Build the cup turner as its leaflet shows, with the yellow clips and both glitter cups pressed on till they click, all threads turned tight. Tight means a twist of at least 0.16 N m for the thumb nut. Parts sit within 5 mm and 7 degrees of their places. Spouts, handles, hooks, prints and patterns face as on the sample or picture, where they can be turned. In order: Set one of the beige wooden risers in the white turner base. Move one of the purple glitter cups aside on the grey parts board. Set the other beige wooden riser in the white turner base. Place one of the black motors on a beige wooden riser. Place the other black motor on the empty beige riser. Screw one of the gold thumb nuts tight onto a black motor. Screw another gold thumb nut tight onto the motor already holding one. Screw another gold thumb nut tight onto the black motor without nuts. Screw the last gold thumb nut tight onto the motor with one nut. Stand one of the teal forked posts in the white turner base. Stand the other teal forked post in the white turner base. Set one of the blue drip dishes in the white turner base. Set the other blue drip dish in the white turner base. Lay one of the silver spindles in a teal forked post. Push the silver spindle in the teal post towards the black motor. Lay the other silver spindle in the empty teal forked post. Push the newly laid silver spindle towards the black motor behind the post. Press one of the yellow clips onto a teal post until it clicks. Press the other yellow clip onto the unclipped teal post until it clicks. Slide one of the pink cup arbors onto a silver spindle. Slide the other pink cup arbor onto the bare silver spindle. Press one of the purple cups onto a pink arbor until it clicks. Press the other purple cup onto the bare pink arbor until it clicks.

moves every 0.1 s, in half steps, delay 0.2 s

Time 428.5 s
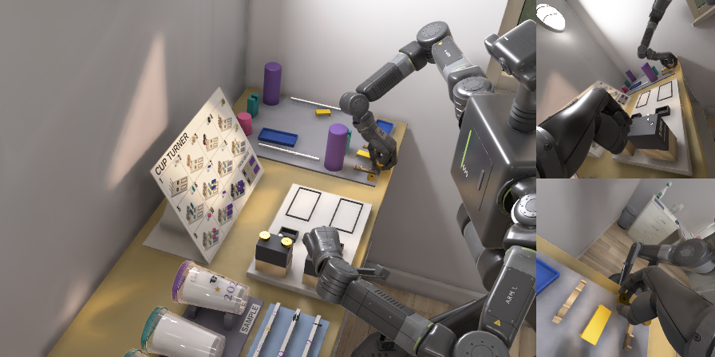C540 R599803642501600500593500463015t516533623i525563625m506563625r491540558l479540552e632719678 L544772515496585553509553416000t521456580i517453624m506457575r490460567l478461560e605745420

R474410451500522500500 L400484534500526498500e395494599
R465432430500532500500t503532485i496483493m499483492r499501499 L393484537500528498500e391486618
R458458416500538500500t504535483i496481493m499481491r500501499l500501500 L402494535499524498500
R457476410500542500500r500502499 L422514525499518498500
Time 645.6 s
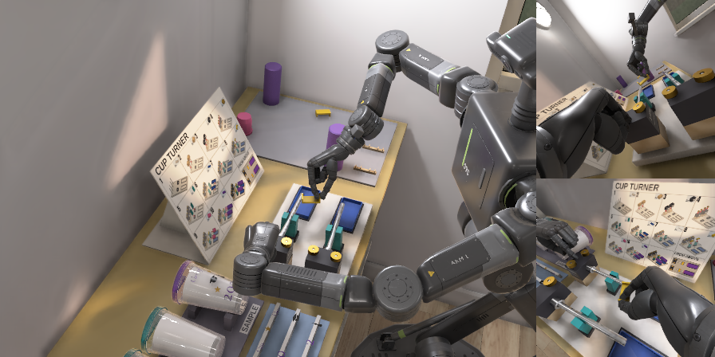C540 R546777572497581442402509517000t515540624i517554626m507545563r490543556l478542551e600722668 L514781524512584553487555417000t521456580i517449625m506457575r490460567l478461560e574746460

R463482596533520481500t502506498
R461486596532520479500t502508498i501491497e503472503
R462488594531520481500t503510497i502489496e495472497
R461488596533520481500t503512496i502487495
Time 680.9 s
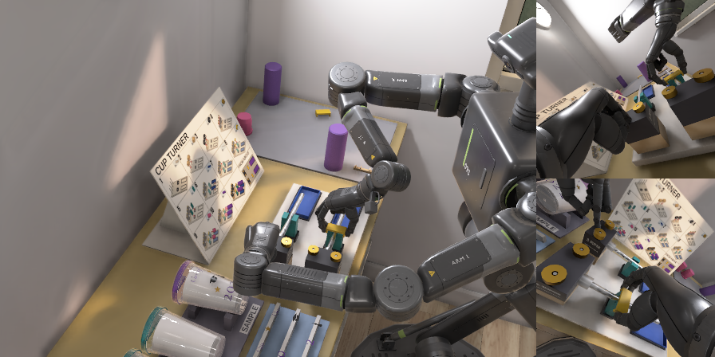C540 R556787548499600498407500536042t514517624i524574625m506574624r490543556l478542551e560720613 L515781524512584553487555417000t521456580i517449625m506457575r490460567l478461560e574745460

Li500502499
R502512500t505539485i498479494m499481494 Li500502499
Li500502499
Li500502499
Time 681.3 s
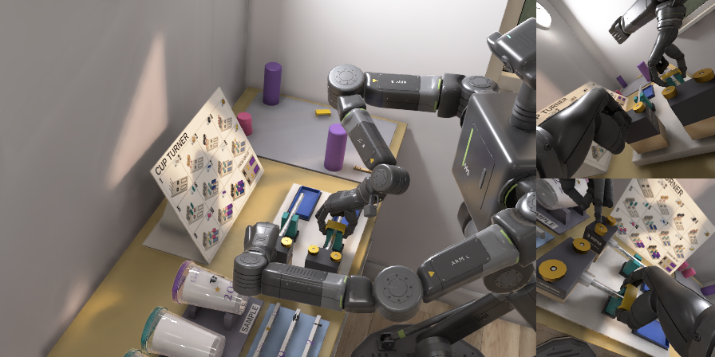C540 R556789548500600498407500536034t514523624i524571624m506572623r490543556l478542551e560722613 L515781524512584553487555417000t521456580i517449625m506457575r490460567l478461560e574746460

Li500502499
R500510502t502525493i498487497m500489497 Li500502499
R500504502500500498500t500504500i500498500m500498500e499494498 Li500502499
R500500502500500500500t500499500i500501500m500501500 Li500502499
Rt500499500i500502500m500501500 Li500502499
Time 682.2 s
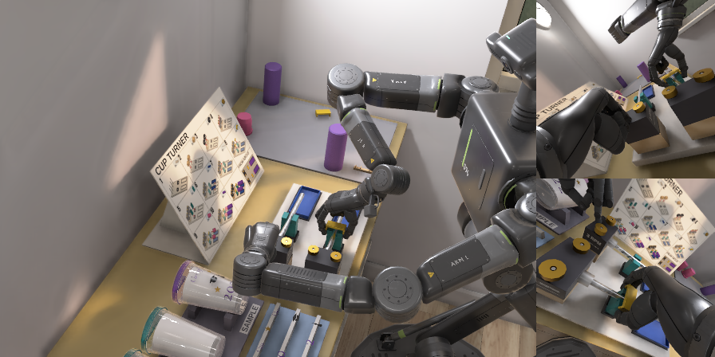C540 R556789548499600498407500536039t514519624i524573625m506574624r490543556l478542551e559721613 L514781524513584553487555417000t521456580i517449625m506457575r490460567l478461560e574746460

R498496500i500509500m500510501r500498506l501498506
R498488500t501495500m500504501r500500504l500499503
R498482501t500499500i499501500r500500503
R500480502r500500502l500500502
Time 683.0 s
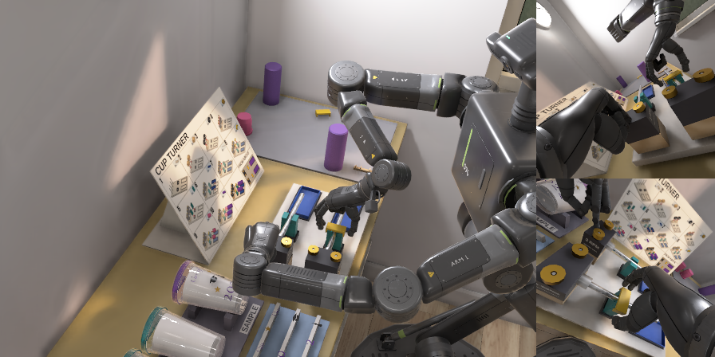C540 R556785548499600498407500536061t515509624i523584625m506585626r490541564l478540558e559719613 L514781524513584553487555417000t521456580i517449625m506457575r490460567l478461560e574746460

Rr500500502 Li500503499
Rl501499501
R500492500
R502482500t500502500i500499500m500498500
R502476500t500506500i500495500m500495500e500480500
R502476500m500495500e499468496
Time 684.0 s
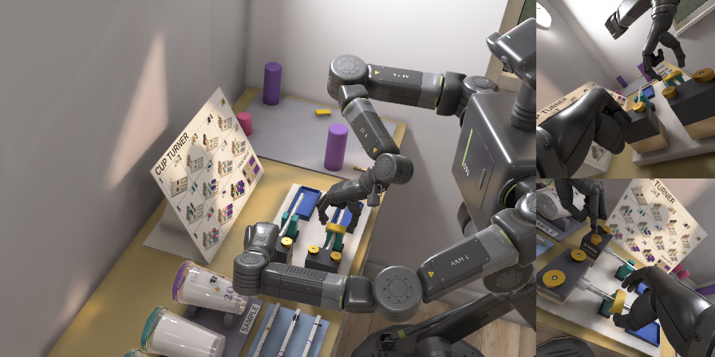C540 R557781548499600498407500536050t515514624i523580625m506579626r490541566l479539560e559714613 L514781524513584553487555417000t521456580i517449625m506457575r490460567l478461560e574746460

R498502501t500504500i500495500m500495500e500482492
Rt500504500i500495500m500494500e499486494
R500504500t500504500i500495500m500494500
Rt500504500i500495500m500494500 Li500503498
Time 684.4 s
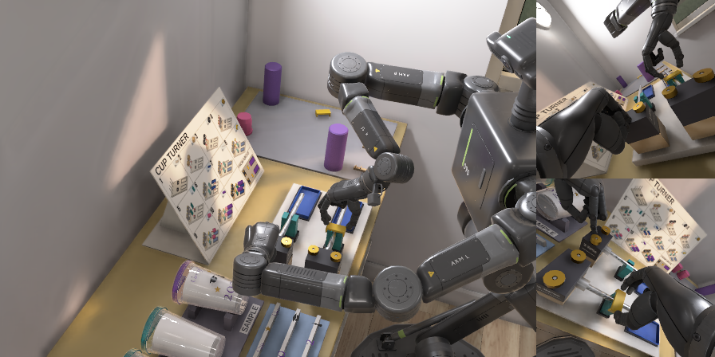C540 R557780548499600498407500536040t515519624i523574625m506573626r490541566l479539560e559712613 L514781524513584553487555417000t521456580i517449625m506457575r490460567l478461560e574745460

Rt500504500i500495500m500494500
R500502502t500504500i500495500m500494500
Rt500504500i500495500m500494500
Rt500504500i500495500m500494500
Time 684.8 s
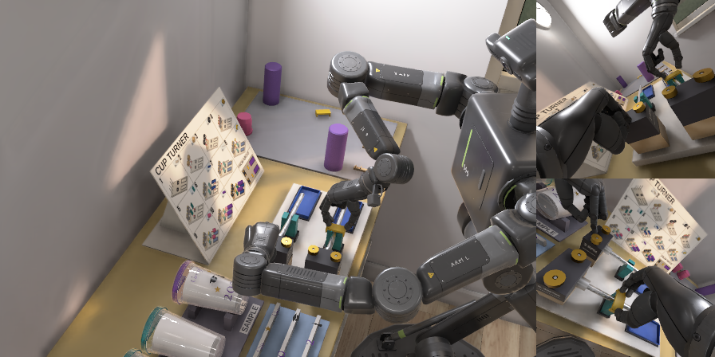C540 R557781548499600498407500536028t515523624i523567626m506566626r490541566l479539560e559712612 L514781524513584553487555417000t521456580i517449625m506457575r490460567l478461560e574746459

Rt500504500i500494500m500494500
Rt500504500i500494500m500494500
Rt500505500i500494500m500494500
Rt500505500i500494500m500494500
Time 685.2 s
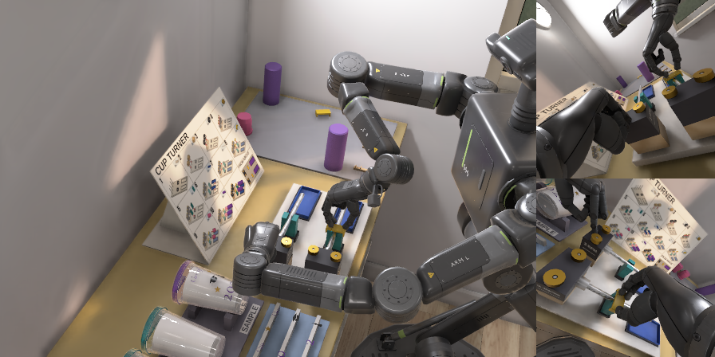C540 R557781548499600498407500536017t515528624i523561626m506559626r490541566l479539560e559712612 L514781524513584553487555417000t521456580i517449625m506457575r490460567l478461560e574746460

Rt500505500i500494500
Rt500505500i500494499m500497499
R498500500t499505500
Rt499505500i500498500
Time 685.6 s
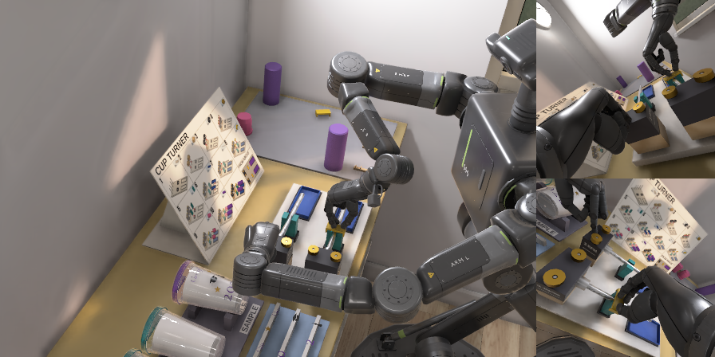C540 R557781548499600498407500536004t516533624i524554626m506552626r490541566l479539560e559712612 L514781524513584553487555417000t521456580i517449625m506457575r490460567l478461560e574746460

R498502500t500505500
Rt500505500
R500504502t500503499i500498499m500499500
R500506502t502515495i498493497m500493497r500500498l500501498
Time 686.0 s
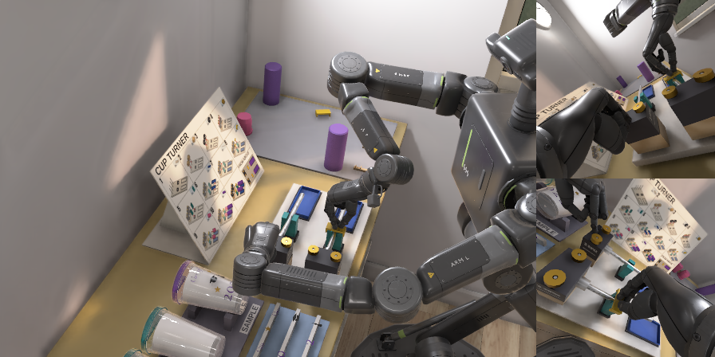C540 R557781548499600498407500536000t515539624i524551626m506550625r490541566l479539560e559712612 L514781524513584553487555417000t521456580i517449625m506457575r490460567l478461560e574746460

R500510502t502515494i498493497r500500497l501500497
R500514502t504531484i496486493m498486491
R500518502t506538477i494481490m497483488r500500497l501500497
R499522504r500500497
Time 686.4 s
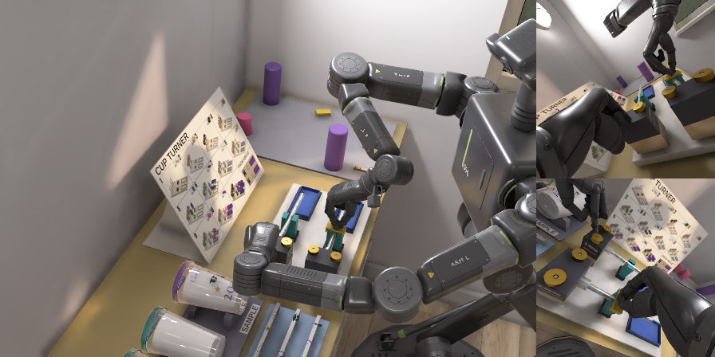C540 R557782548499600498407500536000t515542624i523549625m507549625r490541565l479539558e559712612 L515781524512584553487555417000t521456580i517449625m506457575r490460567l478461560e574746460

R499526506m497484490l500500497
R500530502r500500497l500500498
R501534502m498486491l500500498
R501538502i494483491r500500497l500501498
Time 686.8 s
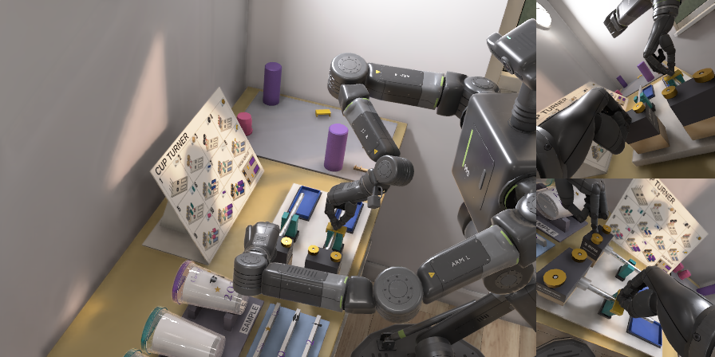C540 R557782548498600498407499536000t515545623i523548625m506546623r490540561l479539555e559713612 L515781525512584553487555417000t521456580i517450625m506457575r490460567l478461560e574746460

R501542502l500501498 Li500502499
R496502501500500498500r499501498
Rl500501499
R494502499500500500500r499501499l500501499
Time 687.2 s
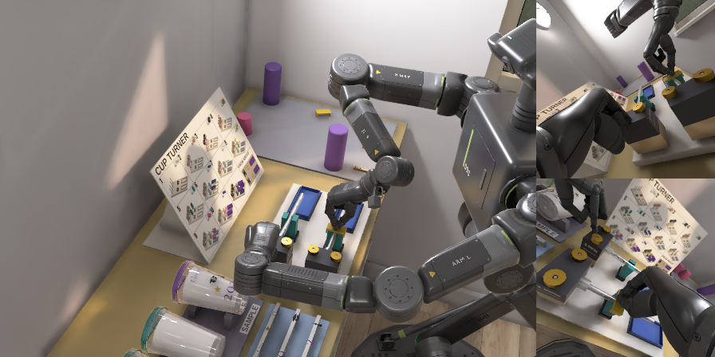C540 R557782548497600497407498536000t515545623i524547624m506546623r491540558l479540553e559714612 L515781525512584553487555417000t521456580i517450625m506457575r490460567l478461560e574746460

Rt503525487i495488494m499491494r500501499
Ri496489494r500502500l500501500
Rt505535479i493484492m498486491r500501500
R498492500t505534479i493486492
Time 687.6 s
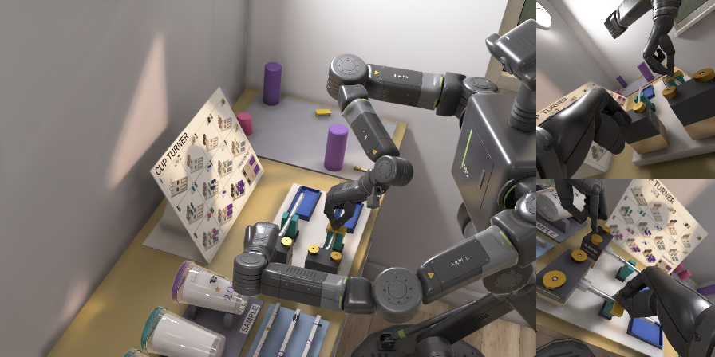C540 R556782548498600497407499537000t515545623i525547624m506546623r490541557l478541551e559714612 L514781525512584553487555417000t521456580i517450625m506457575r490460567l478461560e574746459

R498472500m498485490r500501499
R498440501t504529483i495488494m498488492e504446507
R498408501t502506496i500505500m500506499r500500502l500500501e511412505 Li500502499e503506505
R498386501t500477503i502527502m501527503r500498506l501498505e521384507
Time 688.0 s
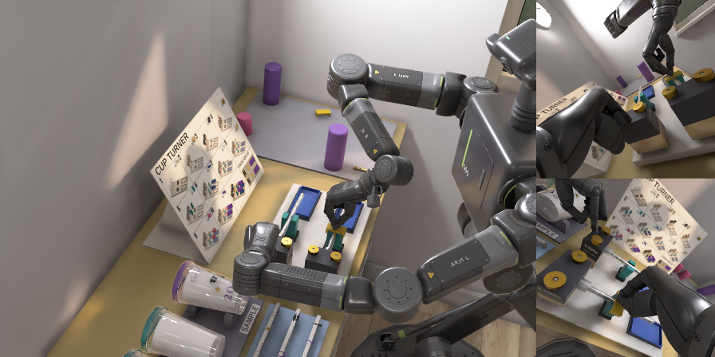C540 R556781548498600497407499537000t515546623i523548625m506547623r490543557l478542552e559713612 L514781525513584553487555417000t521456580i517450625m506457575r490460567l478461560e574746459

R500380500500500500500t500463503i502532501m500535502r500497508l501498507e528384511
R500376500t499463503i500525500e532402513
R500376502t500477500i499516499m499517500l500499504e539406517 Li500502499
R497380505t500491499i499507499r500500502e545410519
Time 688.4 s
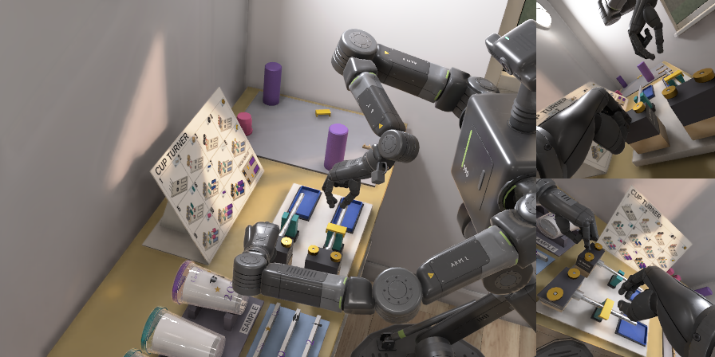C540 R556761548497600497407499536024t515530625i524570627m507569626r490541562l479540556e563694614 L514781525513584554487555417000t521456580i517449625m506457575r490460567l478461560e574746459

R496380509e548420523
R494392527502498500500e543446543
R490420561502494499500e543480573
R485462593504492499500e543506600 Li500502499
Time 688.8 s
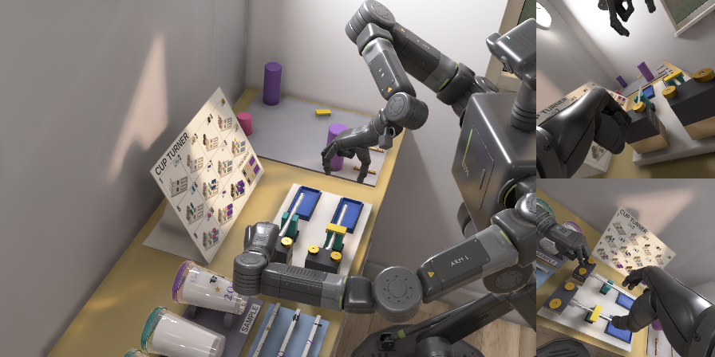C540 R556738548497600497407499536062t515508625i524585626m506586626r490540566l479539560e571677618 L514781524513584553487555417000t521456580i517449625m506457575r490460567l478461560e574746460

R481504610504492499500
R480532614504492499500
R480546612504492499500
R480548612504490499500
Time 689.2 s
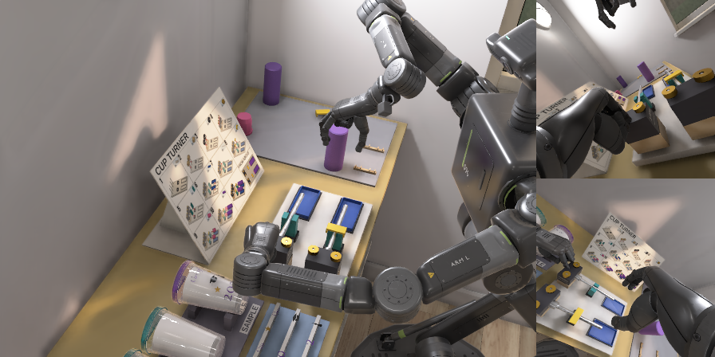C540 R554728563498600499405498532063t515508624i524586626m506586626r490540566l479539560e579676634 L514781524512584553487555417000t521456580i517449625m506457575r490460567l478461560e574746460

R481548610504490499500
R481546610504490499500
R481548610504492499500
R481546610504492499500
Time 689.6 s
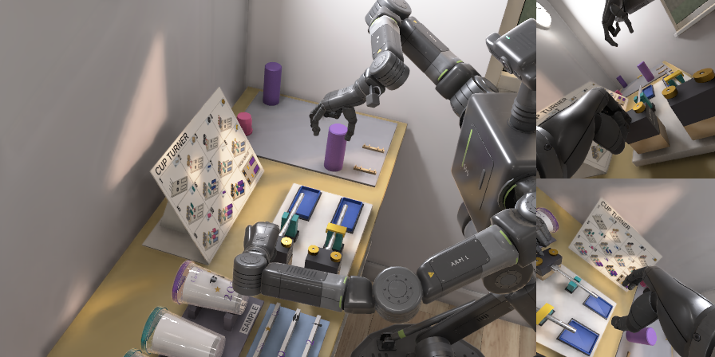C540 R550737585498600501403498526063t515508624i524586626m506586626r490540566l479539560e589689655 L514781525512584553487555417000t521456580i517450625m506457575r490460567l478461560e574746459

R481548610504492499500 Li500501499
R483546609506490499500
R485548607506490499500
R489548610506490499500
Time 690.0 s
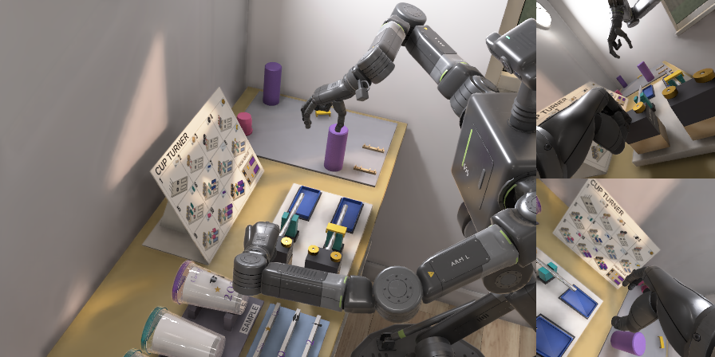C540 R547746606499600504402498521063t515508624i524586626m506586626r490540566l479539560e606703670 L515781525512584553487555417000t521456580i517450625m506457575r490460567l478461560e574746459

R493548609504492501500
R497550610504492501500
R502550607504490499500 Li500500499
R506550608504490499500
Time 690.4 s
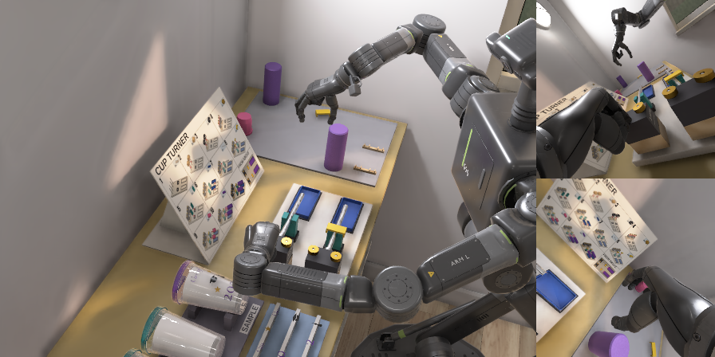C540 R545755628499600507401498514063t515508624i524586626m506586626r490540566l479539560e625713677 L515781525512584553487555417000t521456580i517450625m506457575r490460567l478461560e574746459

R510550607506490499500e576528499
R515550604506490499500e571530496
R519552605506490499500
R521550605504490499500
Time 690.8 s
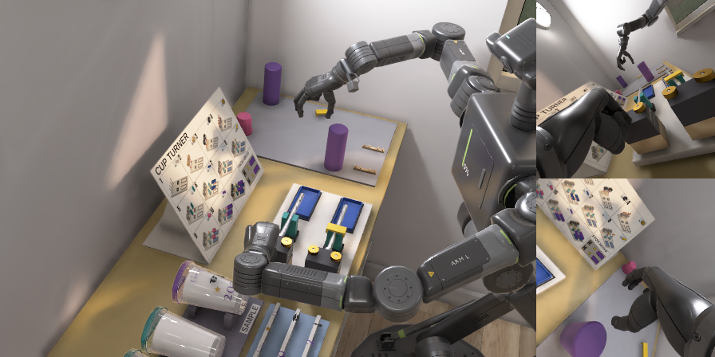C540 R546765649499600509400498508063t515508624i524586626m506586626r490540566l479539560e641719679 L515781525512584553487555417000t521456580i517450625m506457575r490460567l478461560e574746459

R525554606504490499500
R523552604504490499500
R524552602506490499500e530506495 Li500499500
R525552604506490499500e517508496
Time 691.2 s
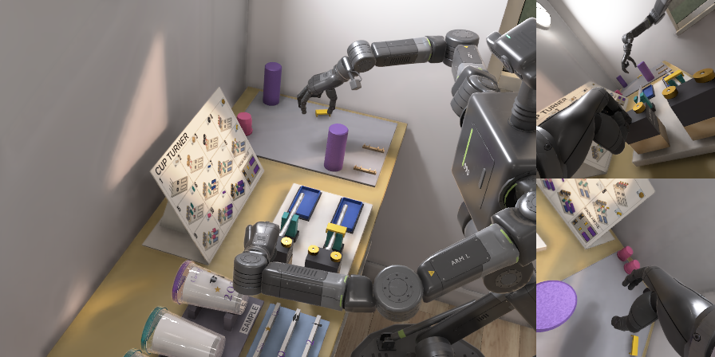C540 R550775670499599512400499501063t515508624i524586626m506586626r490540566l479539560e651723678 L515781525512584553487555417000t521456580i517450625m506457575r490460567l478461560e574746460

R525550604506490499500e511512496
R523548604506490499500
R523550606506490499500 L502528500
R521548595504490499500
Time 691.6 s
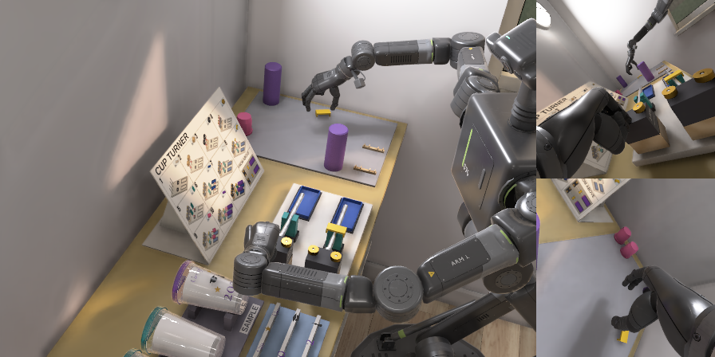C540 R555785690498599515400499495063t515508624i524586626m506586626r490540566l479539560e656724677 L515781525512584553487554417000t521456580i517449625m506457575r490460567l478461560e574746459

R517538576504492499500
R509524549504494501500
hold
R499502506
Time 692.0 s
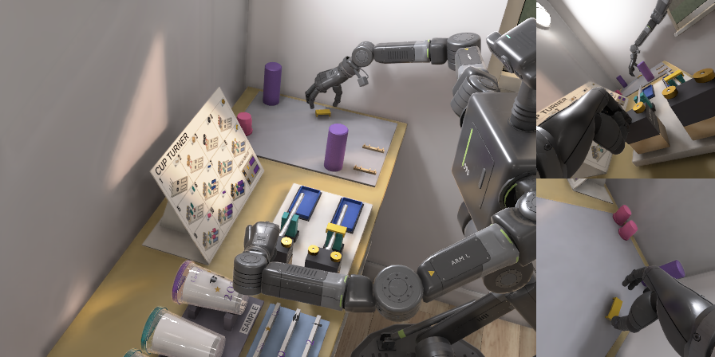C540 R560794708498598518401500489063t515508624i524586626m506586626r490540566l479539560e653725677 L515781525512584553487554417000t521456580i517450625m506457575r490460567l478461560e574746460

hold
hold
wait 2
R497498495500500498500
R496500493 Li500499500
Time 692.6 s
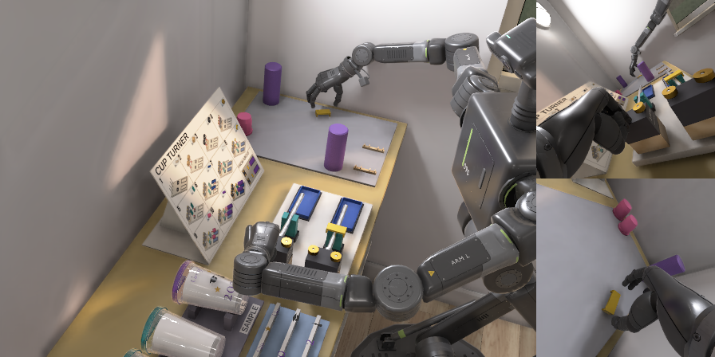C540 R561796712497598519401499487063t515508624i524586626m506586626r490540566l479539560e652725677 L515781525512584553487554417000t521456580i517450625m506457575r490460567l478461560e574746460

hold
hold
hold
R498514501
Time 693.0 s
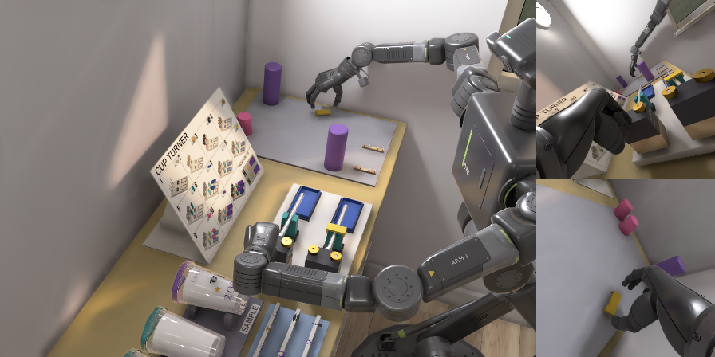C540 R561796711498598519401500487063t515508624i524586626m506586626r490540566l479539560e652725677 L515781525512584553487555417000t521456580i517449625m506457575r490460567l478461560e574746460

R500528502
R500540502
R498538500
R498526500
hold
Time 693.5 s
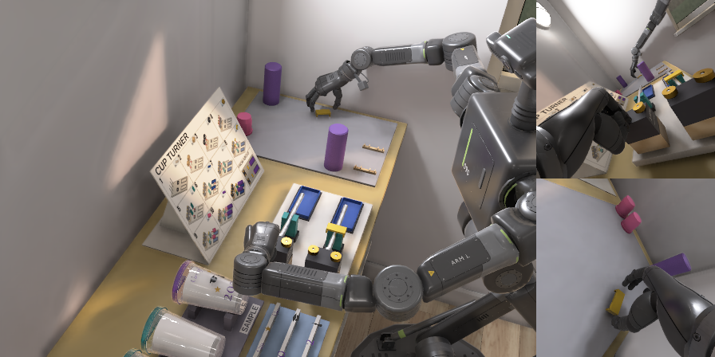C540 R561800711498598519401500487063t515508624i524586626m506586626r490540566l479539560e650725677 L515781525512584553487554417000t521456580i517449625m506457575r490460567l478461560e574746460

hold
Rt500505500i500498500m500497500
Rt500510500i500493500m500491500
Rt500513500i500489500m500488500
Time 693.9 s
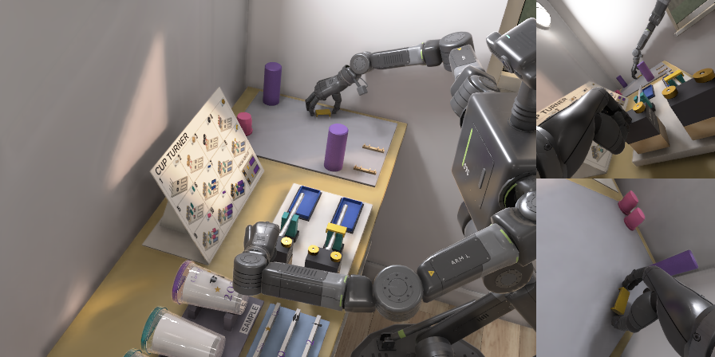C540 R561804712498598519401500487063t515508624i523586626m506586626r490540566l479539560e649725678 L515781525512584553487554417000t521456580i517449625m506457575r490460567l478461560e574746460

Rt500510500i500489500m500488500 Li499499500
Rt500504500i500498500m500497499
Rt501520496i499494499m500492497r500500498l500500498
Rt503536489i499487497m500485494r500500497l501500497
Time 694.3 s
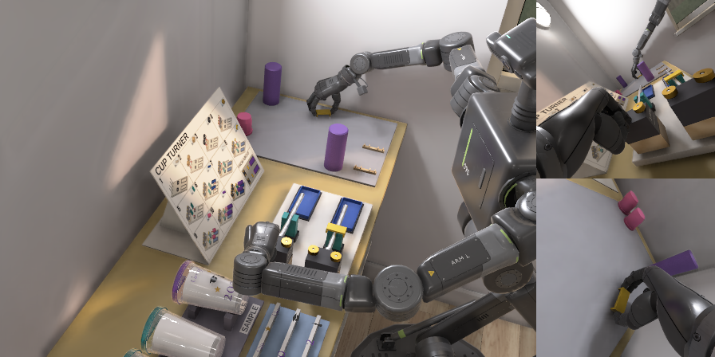C540 R561804712497598519401500487045t515516625i524577626m506577626r490540566l479539560e649725678 L515781525512584553487554417000t521456580i517449625m506457575r490460567l478461560e574746460

Rt504541485i498481495m500481493
Rm499480493r500500497l501501497
Rt504541485i498477495m499476492r500500497
Rl500500498
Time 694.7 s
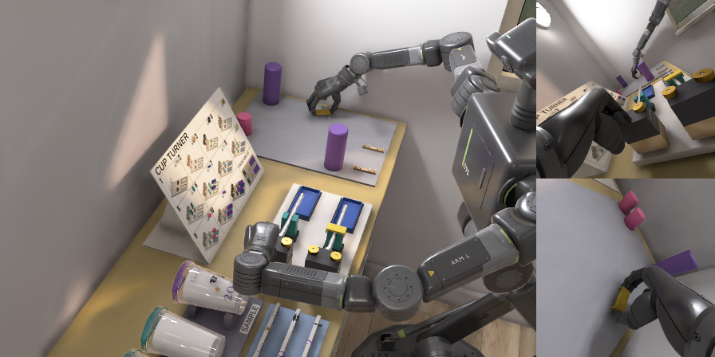C540 R561804712498598519401500487042t516520624i523578625m506577625r490540563l479539557e649725678 L515781525512584553487554417000t521456580i517449625m506457575r490460567l478461560e574746460

Rt503539485i499478495m500477492r500500497l500500498
Rt503537487i499480496m500480494l500500498
Rt502533490i499483497m500482495r500501497l500501498
R495488495t501529491i498485497m499484495l500501498
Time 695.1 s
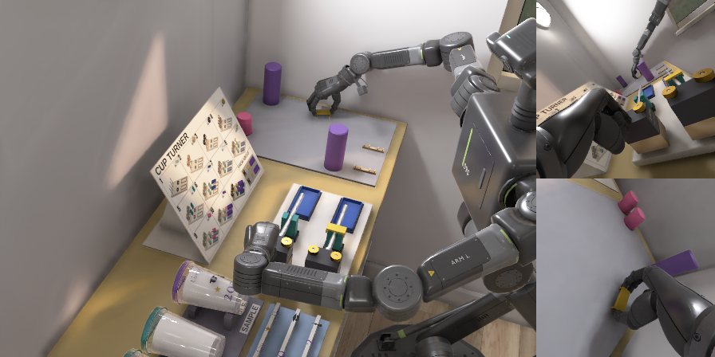C540 R561804712498598519401500487042t516519624i524577625m506577625r490540560l479540554e649725678 L515781525512584553487554417000t521456580i517449625m506457575r490460567l478461560e574746460

R494470490t501527493i498486498m499485496r500501498l500501498
R484454472500502500500t501525494i498487498r500501498
R470452442500504498500l500501499
R456460414500508498500t502527493r499501499
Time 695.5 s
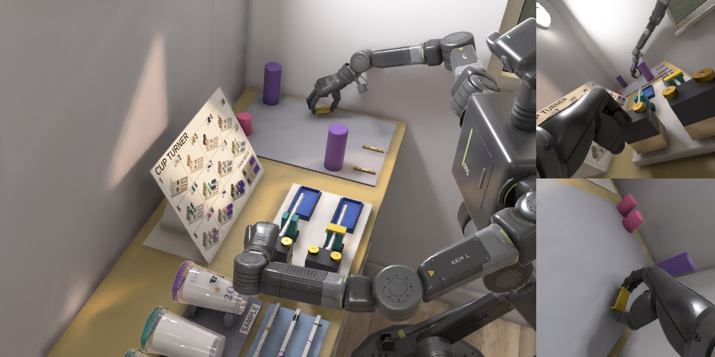C540 R560800711497598519401500487043t515519624i523577626m506577626r490541557l478541552e650725678 L515781525512584553487554417000t521456580i517449625m506457575r490460567l478461560e574746460

R449472400499510496500t502529492i499486497r499502499
R445480393499510496500t502532491i499485497m500484495e470490503
R443482390499510496500t503535489i499483496m500482494e458494505
R445482393499510496500t503537488i499482496m499481494e450494503
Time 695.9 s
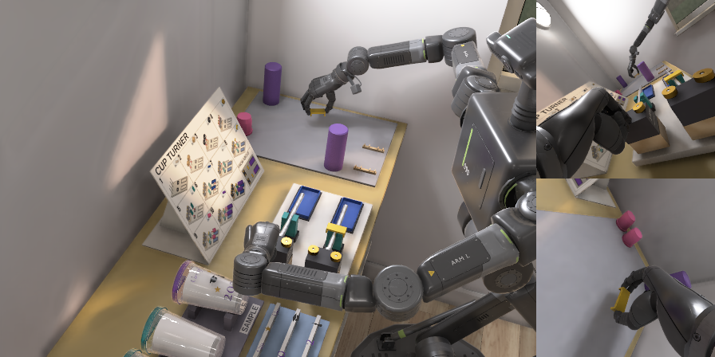C540 R553794695500598519400501492043t515518624i523577625m506576626r490543556l478542551e650721678 L515781525512584553487555417000t521456580i517449625m506457575r490460567l478461560e574746460

R445482393499512496500m499481494
R445482393499512498500
R447484391499512498500t503536488i498483496m500482494
R449482392499510496500t503534489i498484496
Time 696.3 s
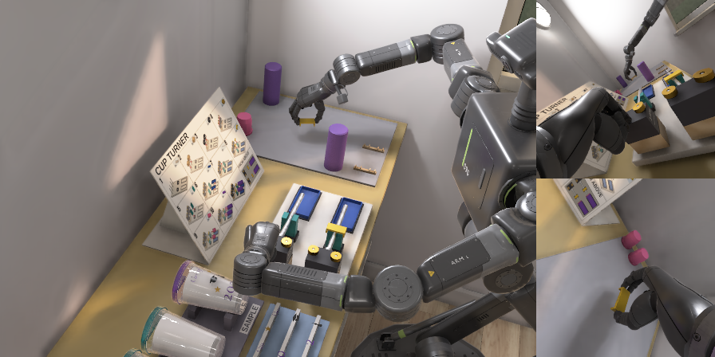C540 R543790675504598518400504499043t515518624i524576625m506576625r490543556l478542551e641720679 L515781525512584553487554417000t521456580i517449625m506457575r490460567l478461560e574746460

R453482391499510496500t503533490i498485497m499483495
R458482390501510496500t503532491
R463484387499510496500i499485497
R466484388499510496500m500484495e406476472
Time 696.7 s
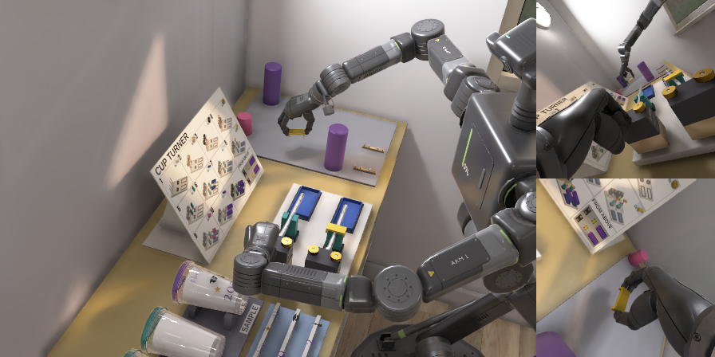C540 R534787654507598517400506506043t515519624i523577625m506576625r490543556l478542551e625716677 L514781525513584553487555417000t521456580i517449625m506457575r490460567l478461560e574746460

R469482384499510498500
R476482384500510498500
R481482385501510496500
R488484384499510496500t502531491e407480442
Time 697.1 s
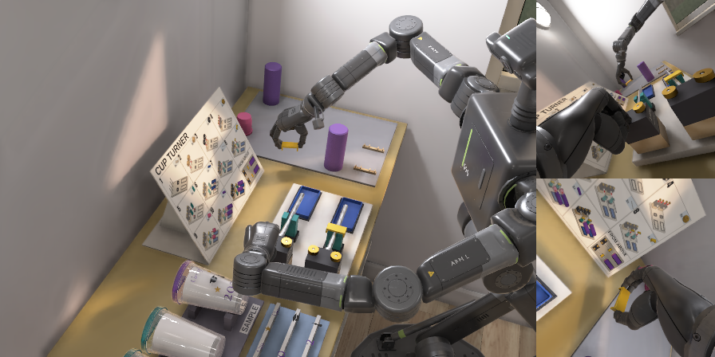C540 R528784633510598517401508512043t515519624i524577625m506576625r490543556l478542551e608712672 L514781525513584553487555417000t521456580i517449625m506457575r490460567l478461560e574746460

R490484383499510496500
R494484384499510496500
R494484382499510496500 Li500499500
R496484382499510496500e421484416
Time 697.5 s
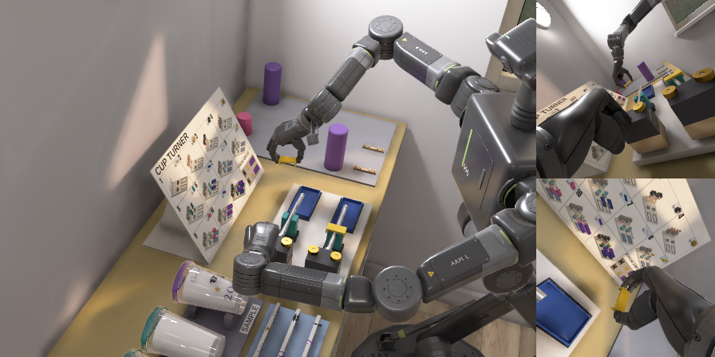C540 R526781610514598516402511519043t515518624i524576625m506576625r490543556l478542551e590709662 L514781525513584553487555417000t521456580i517449625m506457575r490460567l478461560e574746460

R496484382501510496500 Le503510503
R496482384500510498500
R495486386500510498500e438496404
R496482384499510498500e445490399
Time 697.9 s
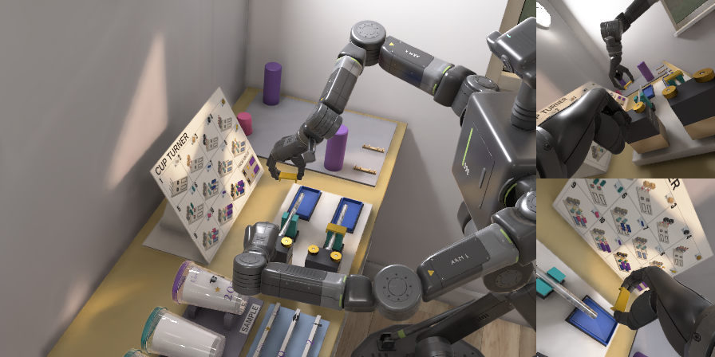C540 R526778588517597515404513526043t515518624i524576625m506576625r490543556l478542551e575706646 L514781525513584553487555417000t521456580i517449625m506457575r490460567l478461560e574745460

R495484386499510496500e452492397
R498494401e463500409 Li500500499
R497512432499504498500e475512433
R498520465e488510464
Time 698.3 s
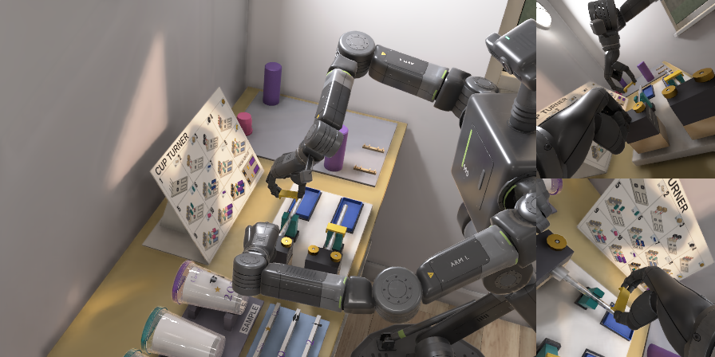C540 R526775566520597513406515532043t515518624i524576625m506576625r490543556l478542551e564705628 L514781524513584553487555417000t521456580i517449626m506457575r490460567l478461560e574746460

R498518489500502500500e495510487 Li500501499
Li500501499
hold
Li500501499
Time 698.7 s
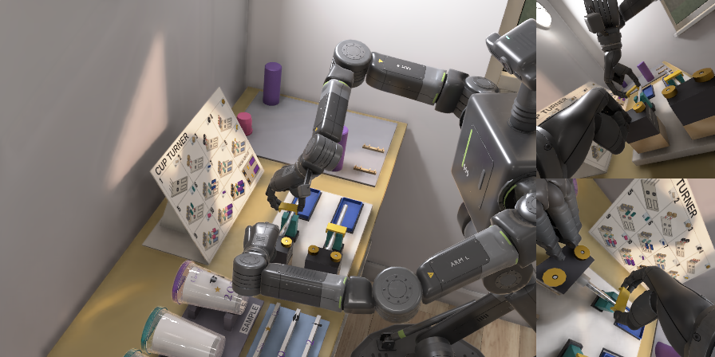C540 R526778559521597513407515533043t515518624i524576625m506576625r490543556l478542551e561706618 L514781524513584553487555417000t521456580i517448626m506457575r490460567l478461560e574746460

hold
Li500502499
R501498504
Li500502499
Li500502499
R500500502 Li500502499
